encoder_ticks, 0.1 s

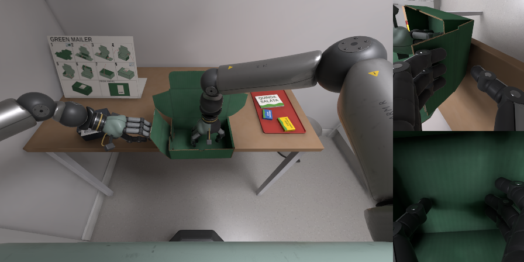R joints 98 13 -116 91 -65 6 76, 534 -45 819, 4 1 -100, -3 100 1, 73, tips 0 -47 144, 23 56 145, 0 44 146, -23 47 146. L joints 67 72 -79 111 -44 25 47, 491 193 907, 11 -77 -62, -1 63 -78, 33, tips 0 26 145, 23 -25 146, 0 -25 147, -23 -25 146. Torso joints 687. Base. Head 0 52. Camera 126 3 1407, 61 0 -79, 0 -100 0
3164,2201,734,3081,1306,2112,2907,73,0,-47,144,23,56,145,0,44,146,-23,47,146,2815,2872,1149,3311,1543,2337,2577,33,0,26,145,23,-25,146,0,-25,147,-23,-25,146,687,0,0,2048,2046,2640

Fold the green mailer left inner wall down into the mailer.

3153,2197,723,3075,1311,2101,2907,78,0,-48,145,23,50,146,0,47,146,-23,47,146,2832,2845,1167,3342,1525,2298,2628,33,0,26,145,23,-26,146,0,-25,147,-23,-25,146,686,0,0,2048,2046,2641
